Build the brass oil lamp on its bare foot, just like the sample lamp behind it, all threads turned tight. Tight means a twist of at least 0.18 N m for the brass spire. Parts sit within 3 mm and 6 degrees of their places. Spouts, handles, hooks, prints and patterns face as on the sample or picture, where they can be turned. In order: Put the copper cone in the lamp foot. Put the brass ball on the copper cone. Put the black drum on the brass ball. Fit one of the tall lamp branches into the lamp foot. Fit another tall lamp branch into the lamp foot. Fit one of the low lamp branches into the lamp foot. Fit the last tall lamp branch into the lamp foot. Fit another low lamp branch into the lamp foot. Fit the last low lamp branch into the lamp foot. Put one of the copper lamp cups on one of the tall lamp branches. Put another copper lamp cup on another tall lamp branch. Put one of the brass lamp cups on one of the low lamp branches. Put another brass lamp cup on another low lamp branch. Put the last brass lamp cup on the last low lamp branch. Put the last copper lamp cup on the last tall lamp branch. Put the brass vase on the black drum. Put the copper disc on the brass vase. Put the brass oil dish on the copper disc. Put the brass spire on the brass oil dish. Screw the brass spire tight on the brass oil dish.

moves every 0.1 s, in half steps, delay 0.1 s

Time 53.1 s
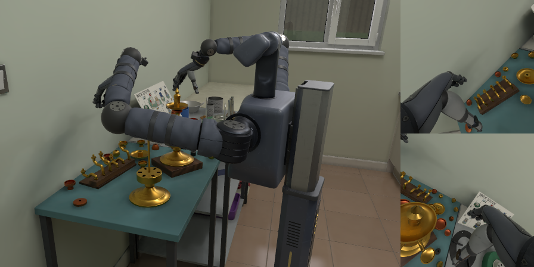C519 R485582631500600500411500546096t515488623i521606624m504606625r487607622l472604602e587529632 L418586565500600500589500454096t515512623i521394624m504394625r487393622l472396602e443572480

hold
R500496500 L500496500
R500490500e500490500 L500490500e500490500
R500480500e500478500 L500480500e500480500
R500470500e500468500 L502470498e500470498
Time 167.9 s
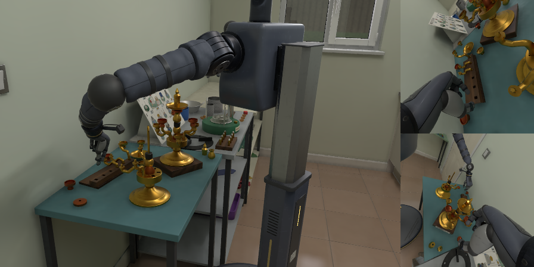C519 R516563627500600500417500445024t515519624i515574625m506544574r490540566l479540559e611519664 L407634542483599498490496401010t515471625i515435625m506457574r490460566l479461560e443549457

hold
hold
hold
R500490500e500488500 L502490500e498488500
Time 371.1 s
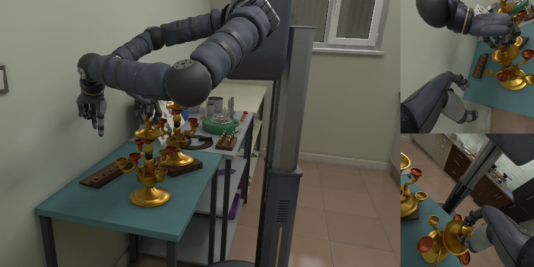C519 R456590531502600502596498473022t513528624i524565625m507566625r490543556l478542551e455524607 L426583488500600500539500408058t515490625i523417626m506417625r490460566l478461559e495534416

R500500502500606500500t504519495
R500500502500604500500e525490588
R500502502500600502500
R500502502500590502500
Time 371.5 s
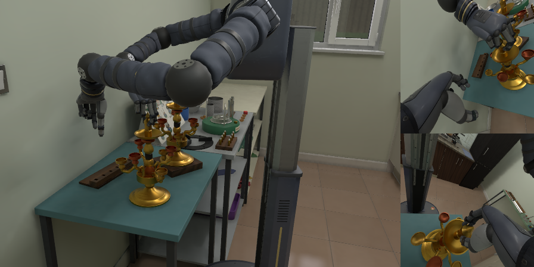C519 R456590531504600501542499409022t514529624i524565625m506566625r490543556l478542551e460522626 L426583488500600500539500408058t515490625i523417626m506417625r490460566l478461559e495534416

R500502502500580500500t503517495
R502502502500574500500e524516538
R502502502500574500500t503516495m500492497e542570536
R502502502500580500500e556608525
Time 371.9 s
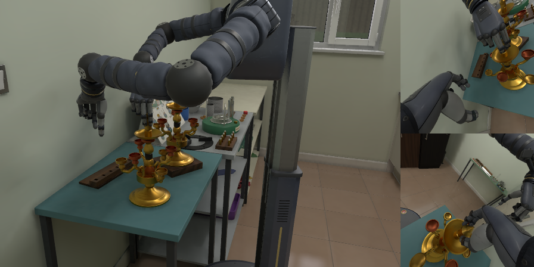C519 R457590531504600498487499401022t514528624i524565625m506566625r490543556l478542551e466527634 L426583488500600500539500408058t515490625i523417626m506417625r490460566l478461559e495534416

R502502502500586502500e554610505
R502502502502596502500t503517495m500491497
R502502502502604500500t503518495i498489497
R500502500500608500500i498488497m500490497
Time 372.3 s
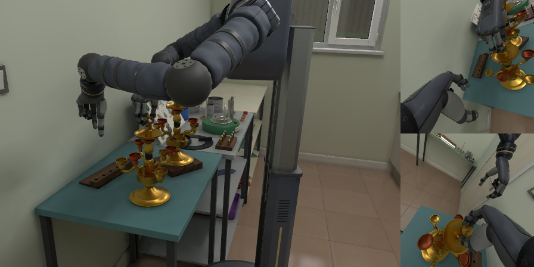C519 R457590531502600496427499432022t515529624i524565626m506566625r490543556l478542551e475547631 L426583488500600500539500408058t515490625i523417626m506417625r490460566l478461559e495534416

R500500500502604502500t502512497i499492498m500493498
R502500502502590502500t500503500i500499500m500499500
R502500502502560500500t500499500i500502500m500502500e505532438
R502502502502502500500t500499500i500503500m500503500
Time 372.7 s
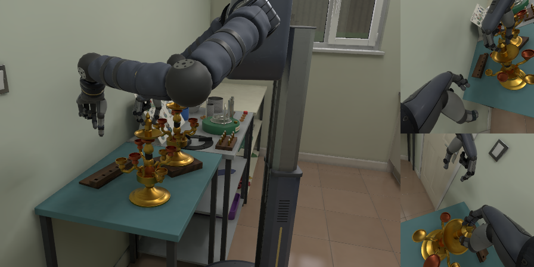C519 R457590531499600496401498485024t515527625i525566626m506567626r490543556l478542551e478560615 L426583488500600500539500408058t515490625i523417626m506417625r490460566l478461559e495534416

R500502502502448500500t500497500i499503500m500503500
R500500504502414500500
R500500504500398500500m500501500e483428584
R500500502498392498500i500501500r500499502l500499502
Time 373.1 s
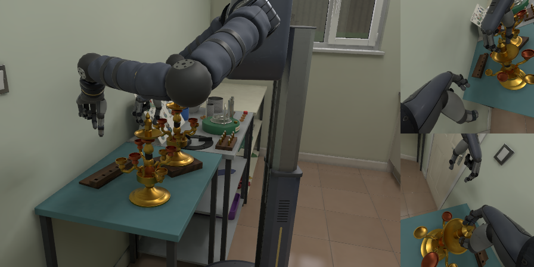C519 R457590531500600497415499447030t515525625i524569626m506570626r490543556l478542551e476550629 L426583489500600500539500408058t515490625i523417626m506417625r490460566l478461559e495534416

R500498498498394498500
R500496496498404500500i500500499e464412522
R498498498498414500500r500499502l501500501
R496498500498418498500m500499500l501500501
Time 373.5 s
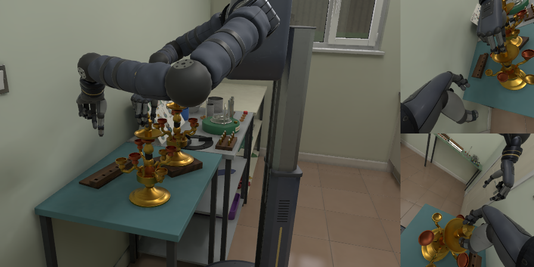C519 R457590532502600499479499402031t515524625i524570625m506570626r490542558l478541553e469532635 L426583488500600500539500408058t515490625i523417626m506417625r490460566l478461559e495534416

R498498500498420498500r500500503l501499504
R498496500498420500500r500500503
R500498498500412500500l500499502
R500498496500402500500i500499500r500500502l500500501
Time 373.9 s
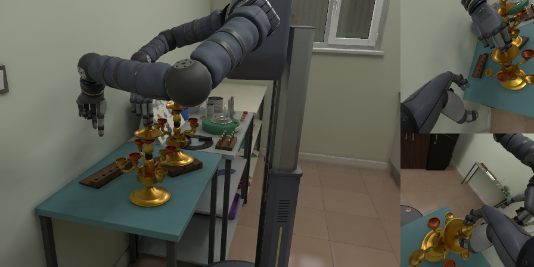C519 R456590532503600501539499408031t515524625i524571625m506570626r490542562l479539557e463528627 L426583489500600500539500408058t515490625i523417626m506417625r490460566l478461559e495534416

R502500496500398498500r500499501
R502500498500394498500m500500499r500499501
R500500498500394500500r500499501l500500501e473492402
R500498498500394500500r500500502
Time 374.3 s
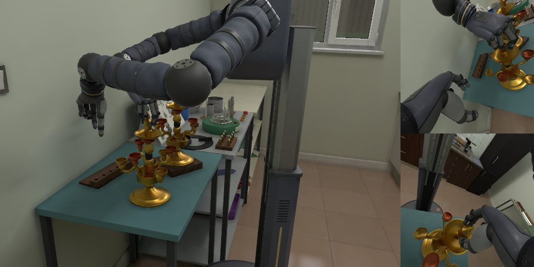C519 R456590531503600502588498452030t515524625i524570625m506570625r490541563l478540557e457529608 L426583488500600500539500408058t515490625i523417626m506417625r490460566l478461559e495534416

R500500500500392500500r500500502l500500502e481472400
R502500500500394500500t500504500i500498501m500499501r500500502
R500500498500406502500t500506500i500496501m500496501e495476424
R500500500500422502500i500495500
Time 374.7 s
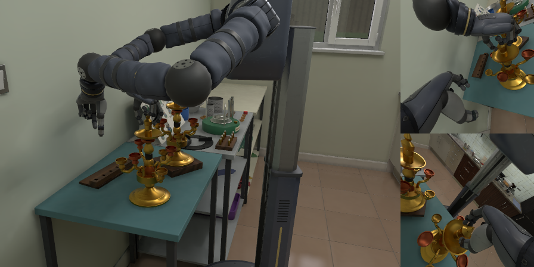C519 R456590531502600503596498527028t515525625i524569626m506569625r490541566l478539559e454524589 L426583488500600500539500408058t515490625i523417626m506417625r490460566l478461559e495534416

R500500502502452502500t500502499i500497499
R502500502502480502500t500508497i499495498m500497498r500500499e502504486
Rt500516495i499493498m500494497r500500497l501500498
R500500500t501522493i498490497m500491496
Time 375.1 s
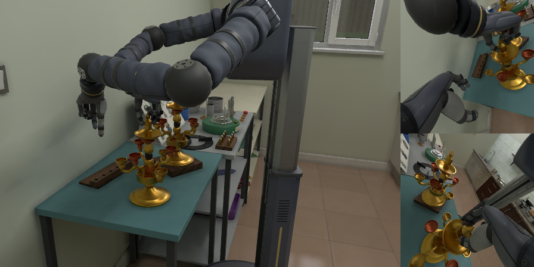C519 R456590531500600504584498555023t516527624i524565625m506566625r490541565l478539559e455524585 L426583488500600500539500408058t515490625i523417626m506417625r490460566l478461559e495534416

R500500500500504500500t502530489i498486496m500488495r500500497l501501497
R500498500500522500500r500500497
R502498502500548500500t502528490i498487496r500500497l500500498
R502500502498572500500t503526491i498488496m499488495r500500497l500500498
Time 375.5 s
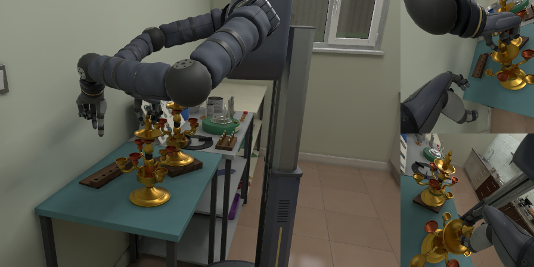C519 R456590531500600504589498545021t515529624i524565625m507566625r490541561l479540556e455525588 L426583488500600500539500408058t515490625i523417626m506417625r490460566l478461559e495534416

R500500502498588500500t503524492i498489497m499490496l500500498e503516572
R500500502500598500500t503521493i498490497m499491496r500501497l500501498
R500500502500600500500t503520494i498491498m500491497l500501498
R500500502500598500500t503519494l500501498e519510594
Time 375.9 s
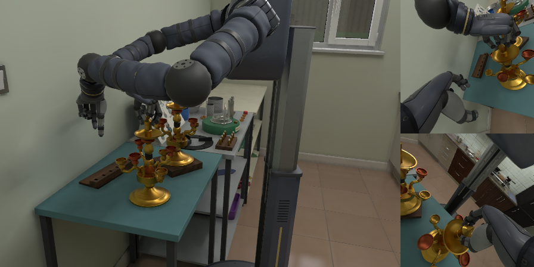C519 R456590531502600503598499480022t514529624i524565625m506567625r490541558l478541553e457529605 L426583489500600500539500408058t515490625i523417626m506417625r490460566l478461559e495534416

R500500502500598500500t502518494m500492497r499501499l500501498
R500500502500598500500t502517495i499491497r499501499
R500500502498598502500t502516495i499492497e529496586
R500500502498596502500r500501499
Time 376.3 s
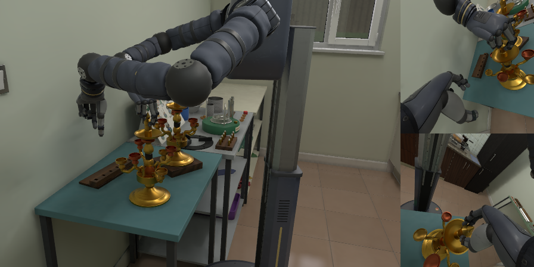C519 R456590531504600501560499420022t515529624i524565625m506567625r490542556l478542551e462529624 L426583488500600500539500408058t515490625i523417626m506417625r490460566l478461559e495534416

R500500502500590500500t503518495i498491498
R502500500500586500500t503520494i498489497m499490496e532520544
R502500500500584500500t503521493m499489496e552570535
R502500500500588500500e568608517
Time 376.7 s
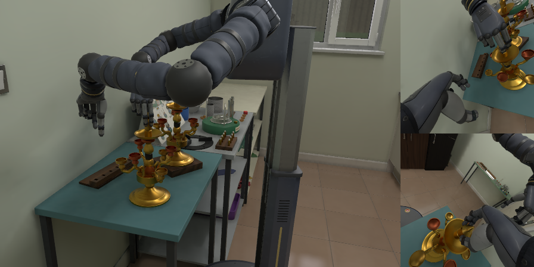C519 R457590531503600498491499400022t515529624i524565625m506567625r490543556l478542551e470535634 L426583488500600500539500408058t515490625i523417626m506417625r490460566l478461559e495534416

R500500502500594500500t503520493i498490497m500490496e564606495
R500500502502598502500
R500500500502600502500
R498500500500598500500t501512497i499493498m500493498
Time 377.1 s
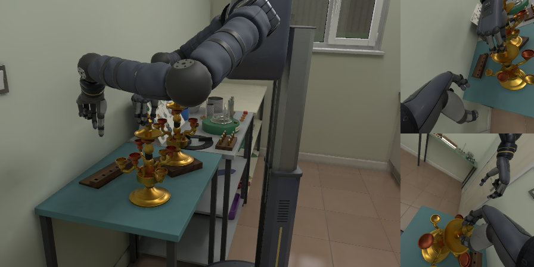C519 R457590531501600497429498430022t515530624i524566625m506567625r490543556l478542551e480554630 L426583488500600500539500408058t515490625i523417626m506417625r490460566l478461559e495534416

R498500502500584500500t500503500i500498500m500498500
R500500502502556500500t500499500i500501500m500501500
R500500502502500500500t500498500i500503500m500503500
R498502502502450500500t500498500i500503500m500503500e484462544
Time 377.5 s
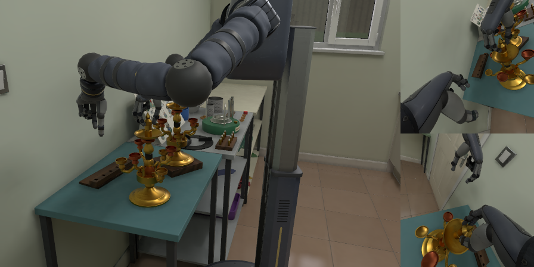C519 R457590531500600496408499460026t515527624i525568626m506569625r490543556l478542551e484562622 L426583488500600500539500408058t515490625i523417626m506417625r490460566l478461559e495534416

R498500504502416500500m500502500
R498500504500402500500m500499500
R500500500498398500500t500498500i499501500r500499502l500499502
R500498498498400498500
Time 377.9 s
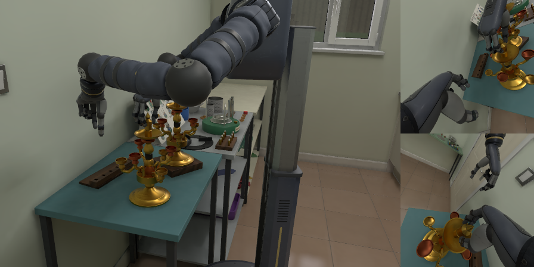C519 R456590532501600498444499417029t515526625i525570626m506570625r490543556l478542551e477548634 L426583489500600500539500408058t515490625i523417626m506417625r490460566l478461559e495534416

R500498496498402498500e452426503
R498498498498406498500r500500501
R498498498498408500500
R500498500498406500500
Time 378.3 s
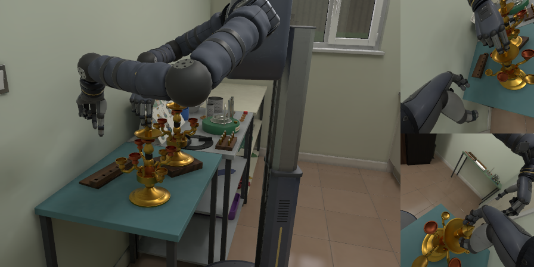C519 R456590532503600500520499402031t515524625i524570626m506569625r490542558l478541553e468537631 L426583488500600500539500408058t515490625i523417626m506417625r490460566l478461559e495534416

R500498500498402498500
R500498498500398498500
R500498496500396500500
R500500496500396500500
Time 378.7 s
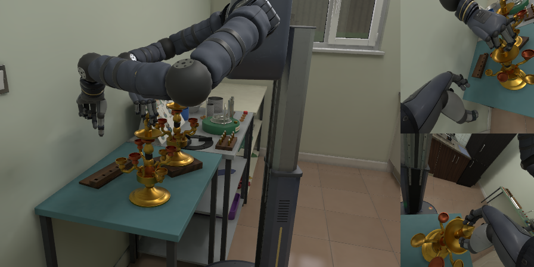C519 R456590531503600502575499434031t515524625i524570626m506570625r490542558l478541553e461535614 L426583488500600500539500408058t515490625i523417626m506417625r490460566l478461559e495534416

R500500498500396500500r500500502l501500501e469470404
R500500500500396500500r500500503l501499504
R500500500500396502500m500501500r500500504e483470410
R502500498500396502500t500501500i500498500m500499500r500498506l500498505
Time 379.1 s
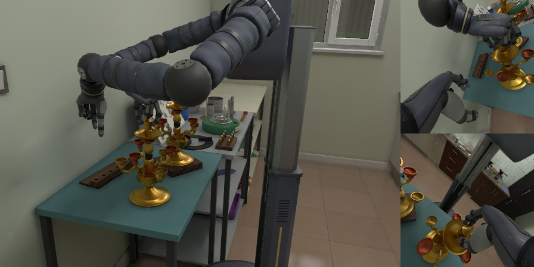C519 R456590531501600503599498514030t515524625i524570626m506569625r490542562l479540556e456530595 L426583488500600500539500408058t515490625i523417626m506417625r490460566l478461559e495534416

R500500500500406500500t500505500i500494500m500495500e493466430
R502500500502422500500i500494500r500499503
R500500500502448500500t500501500i500499500m501500500
R500500500500476500500t500512497i499495498m500496498r500501498l501501499
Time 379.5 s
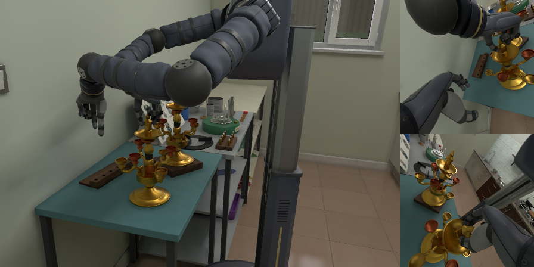C519 R456590531499600504577498564025t516526625i524566626m506566626r490540566l478539559e455525583 L426583488500600500539500408058t515490625i523417626m506417625r490460566l478461559e495534416

Rt501521493i498490496m500492496r500500497l501501497
Rt501518494i499491497r500500497
Rt501519495i499490498m500491497r500500497l501500497
R502498502500518502500t501519494m500490497r500500497
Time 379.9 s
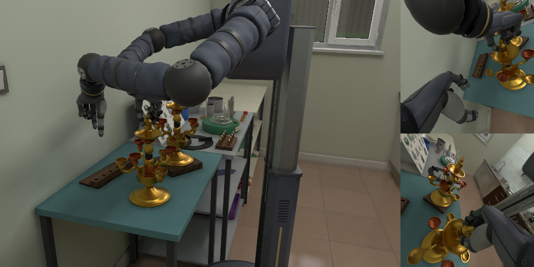C519 R456590531499600504574498568022t516528624i524566625m506566625r490540563l479540556e455525583 L426583488500600500539500408058t515490625i523417626m506417625r490460566l478461559e495534416

R500498502500542502500t501520494i498490497r500500497l500500498
R500500502500568500500t501519494r500500497l500500498e500512540
R500500502498586500500t501517495i499492498m499492497l500500498
R500500502498596500500t501516496r500501497l500501498
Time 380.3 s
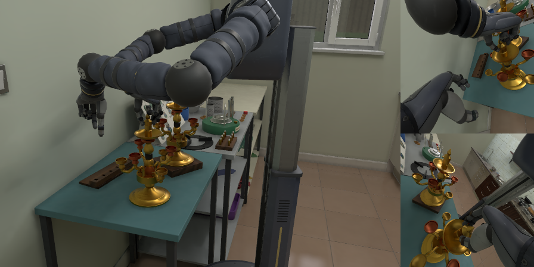C519 R456590531500600504596499528022t515528624i524565625m506566625r490540559l479540553e455527591 L426583488500600500539500408058t515490625i523417626m506417625r490460566l478461559e495534416

R500500502500598500500t502516495e509518584
R500500502500598500500t502515496m500492497l500501499
R500500502500598500500t502517495r499501499l500501499e517510592
R500500502498600500500t502518495m500491497
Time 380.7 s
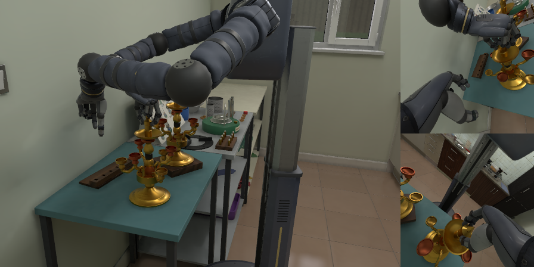C519 R456590531503600503590499457022t515528624i524565626m506566625r490541557l478541552e458531609 L426583488500600500539500408058t515490625i523417626m506417625r490460566l478461559e495534416

R500500502498600500500r500501499l500501499
R500500502500598500500t502517495r500502499e531500586
R500500502500598500500
R500500502500596500500
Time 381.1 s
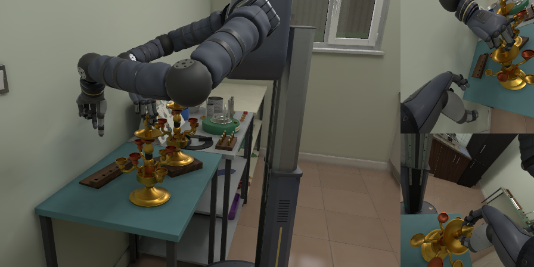C519 R456590531504600500538499408022t515528624i525565626m506566625r490543556l478542551e464531627 L426583488500600500539500408058t515490625i523417626m506417625r490460566l478461559e495534416

R502500502500590500500t502515496m500492497e537524550
R502500502500586502500e556574533
R502500502500590502500i498493498e562592515
R502502502500594500500t503514496
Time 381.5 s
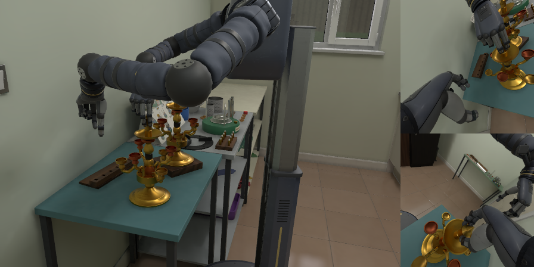C519 R457590531503600497474498404022t515528624i524565626m506567625r490543556l478542551e474543635 L426583488500600500539500408058t515490625i523417626m506417625r490460566l478461559e495534416

R502502502502598500500
R500500502502596500500t502509497i499495498m500495498
R500500500502584502500t500502500i500498500m500499500
R500500500502556502500t499499500i500501500m500501500
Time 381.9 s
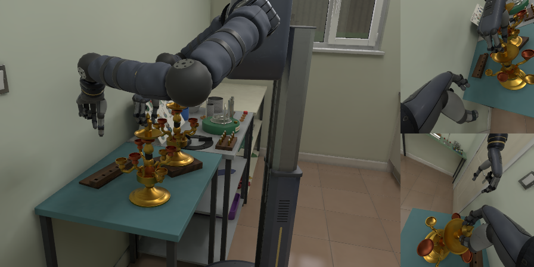C519 R457590531502600496423498436023t516528624i524566626m506567625r490543556l478542551e481557628 L426583488500600500539500408058t515490625i523417626m506417625r490460566l478461559e495534416

R500500502502502500500t499498500i500502500m500503500
R500502502502452500500t500497500i500504500m500503500
R500502504502422500500m500503500
R500500502500408500500t500498500m500501500r500499502l500499501
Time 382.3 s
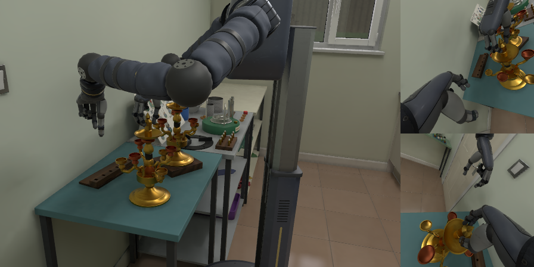C519 R457591531501600497429499430030t515525624i524569626m506570626r490543556l478542551e480553631 L426583488500600500539500408058t515490625i523417626m506417625r490460566l478461559e495534416

R498498500498406500500r500498504l500498504
R498498498498408498500m500499500r500499504l500499503
R498498498500408498500l501498503e452436489
R498498498500408500500i499499500r500500502l501499504
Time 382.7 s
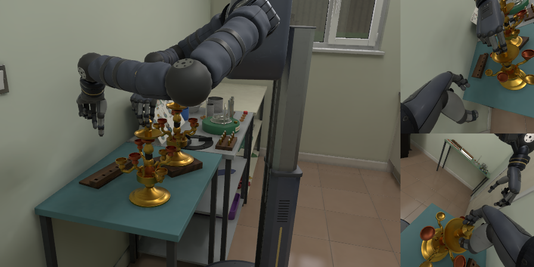C519 R457590532503600499497499400031t515524624i524570626m506570626r490542560l478540554e471539633 L426583488500600500539500408058t515490625i523417626m506417625r490460566l478461559e495534416

R498500500498406500500r500500502
R500500500498404498500r500500502
R500498498500402498500r500500502l500500502
R500498496500400500500r500500502
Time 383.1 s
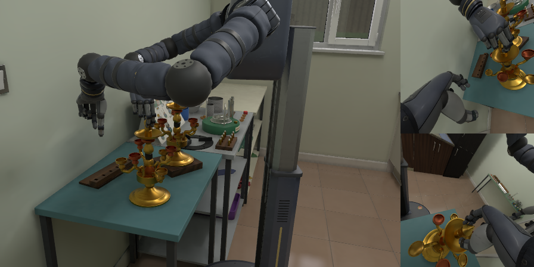C519 R456590532503600500555499417031t515524624i523570626m506570626r490542562l478539558e463536621 L426583489500600500539500408058t515490625i523417626m506417625r490460566l478461559e495534416

R500500496500400500500
R500500498500400500500r500499501e471480408
R500500500500402500500r500499501e471466408
R500500500500402500500r500499501
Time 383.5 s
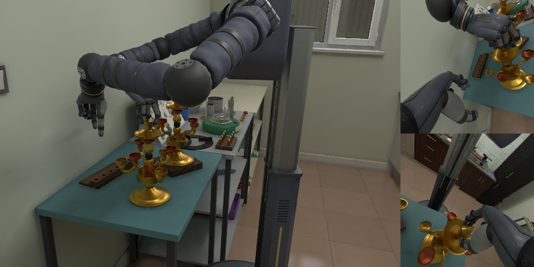C519 R456590531502600502599498484031t515524624i523570626m506570626r490541565l478539559e457532602 L426583488500600500539500408058t515490625i523417626m506417625r490460566l478461559e495534416

R502500500500402502500r500499501
R502500498500402502500t500503500i500496500m500497500l501500501e493472426
R502500498502412500500t500505500i500494500m500494500r500500501e495466436
R500500500502428500500t500505500
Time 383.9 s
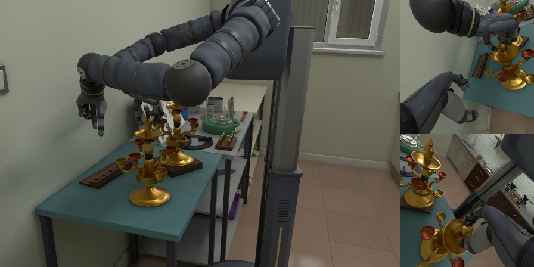C519 R456590531500600503586498552026t515526625i523567626m506567626r490540566l479539560e455526586 L426583488500600500539500408058t515490625i523417626m506417625r490460566l478461559e495534416

R500500500500456500500t500503499i500496499m500498499
Rt501515496i499491497m500494497r500500498l500500498
Rt502525491i498486495m499489495r500500497
R500500500500500500500t501523492i498488496r500500497l501500497
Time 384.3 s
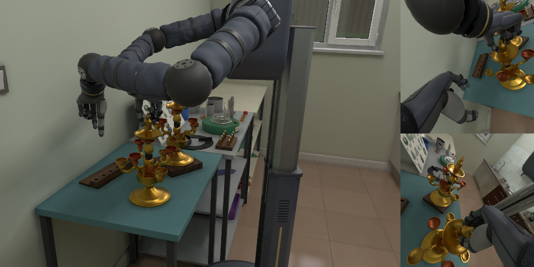C519 R456590531499600503574498568023t516527624i524565626m506566625r490540565l479539559e455525583 L426583488500600500539500408058t515490625i523417626m506417625r490460566l478461559e495534416

R500500500500502500500t501516495i499491497m500493497r500500497
R500498500500522500500t501515496r500500497l501501497
R500498502500548500500r500500497e498506526
R500500502500572500500r500500497l500500498
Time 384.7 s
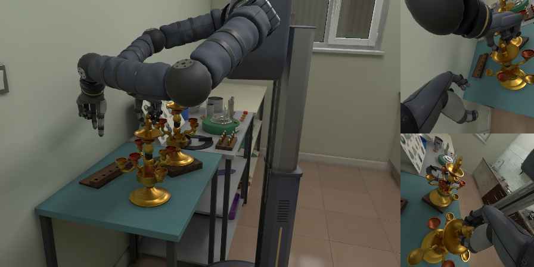C519 R456590531500600504584498554022t515528624i524565625m506566625r490540561l479540555e455526585 L426583488500600500539500408058t515490625i523417626m506417625r490460566l478461559e495534416

R500500502500588500500t501515496i498492498m500493498r500501497l500500498
R500500502500596500500t502516495l500500498e505516576
R500500502500598500500t502517495i498491497m499492497r500501498l500501498
R500500502500598500500t503519494i498489496m499491496
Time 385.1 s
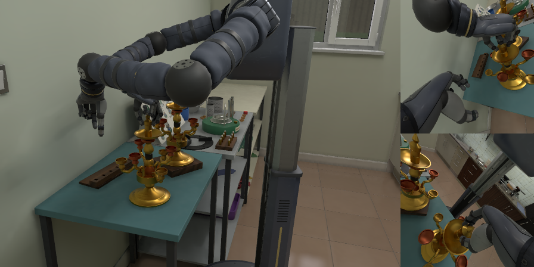C519 R456590531502600503599498489022t514528624i524565625m506566625r490541558l479540552e456529600 L426583488500600500539500408058t515490625i523417626m506417625r490460566l478461559e495534416

R500500502500598500500t503521493i498488496m500489496r499501499l500501499e519512594
R500500502500598502500t503523492i498487496m500489496r499501499l500501499
R500500502500598502500t503524492
R500500502498600500500r500501499
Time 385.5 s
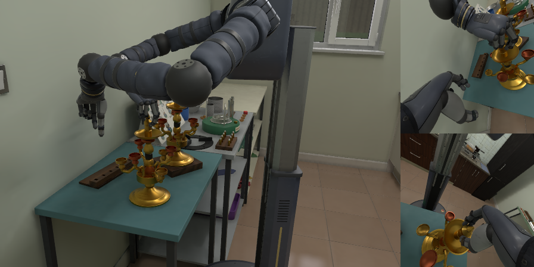C519 R456590531503600502573499432022t515528624i523565625m506566625r490542556l478541551e461532620 L426583488500600500539500408058t515490625i523417626m506417625r490460566l478461559e495534416

R500500502498600500500t503523492e529492576
R500500502500594500500
R502500502500588500500t503521493e539530546
R502500502500586502500e562584531
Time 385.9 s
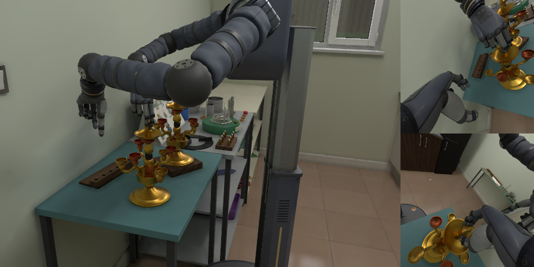C519 R457590531504600499511499401022t515529624i524565625m506566625r490543556l478542551e468533633 L426583488500600500539500408058t515490625i523417626m506417625r490460566l478461559e495534416

R500500502500590502500t503520493i499488496m500490496e562594513
R500500502500596502500t503519494
R502500502502598500500
R500500502502594500500t501511497i498494498m500494498
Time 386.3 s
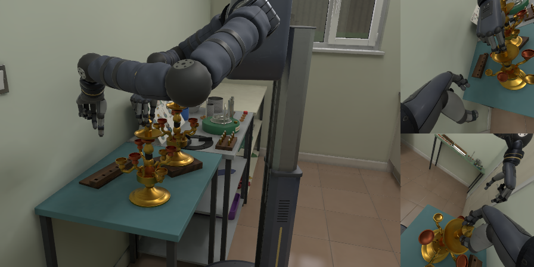C519 R457590531502600496439499421022t515529624i525565625m507567625r490543556l478542551e479551633 L426583488500600500539500408058t515490625i523417626m506417625r490460566l478461559e495534416

R500500500502580502500t500501500i499499500m500499500
R500498502502546502500t500499500i500501500m500501500
R500500502500492500500t500498500i500502500m500503500
R500502502500444500500t500497500i500503500
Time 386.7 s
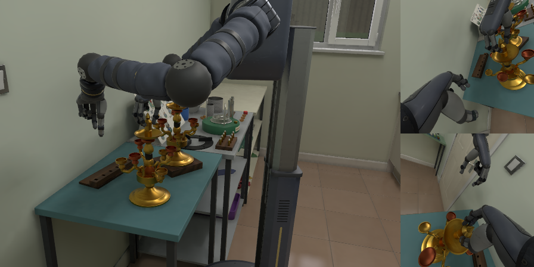C519 R457590531501600496415498447026t515527624i525567626m507568626r490543556l478542551e481558627 L426583488500600500539500408058t515490625i523417626m506417625r490460566l478461559e495534416

R500502504502416500500t500498500
R498500502500406500500
R498498500498406500500
R500498498498408500500
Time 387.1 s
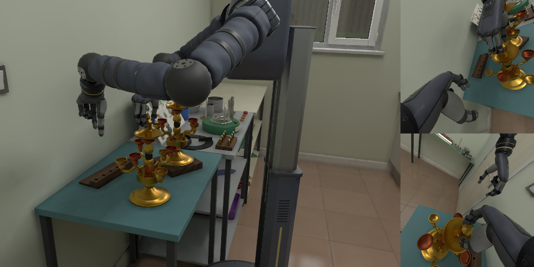C519 R456591532502600498469499405030t515525624i525570626m507570625r490543556l478542551e475544635 L426583489500600500539500408058t515490625i523417626m506417625r490460566l478461559e495534416

R500498498500410498500e452438483
R500498498500410498500
R498498498498406500500
R500500500498402500500
